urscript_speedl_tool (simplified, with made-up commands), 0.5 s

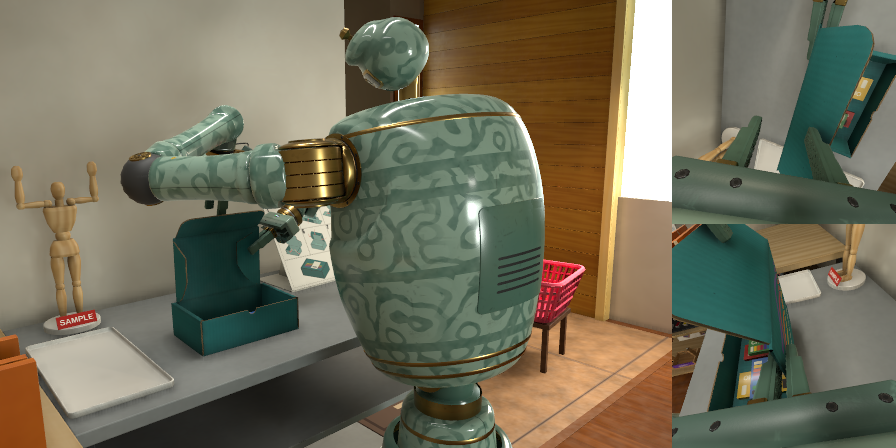R -220 309 1361, -68 49 -55, -63 -1 78, 7. L -292 198 1299, -20 95 25, 59 32 -74, 52. Base. Camera 1209, 0 18 98, 100 2 0

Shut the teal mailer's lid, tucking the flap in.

right: speedl(in_tool([0.000, 0.000, 0.000, 0.00, 0.00, 0.00]), a=5)
right: rq_move(255)
left: speedl(in_tool([0.000, 0.048, 0.042, 0.32, 0.01, 0.01]), a=5)
left: rq_move(133)
set_base([0.000, 0.000, 0.000])
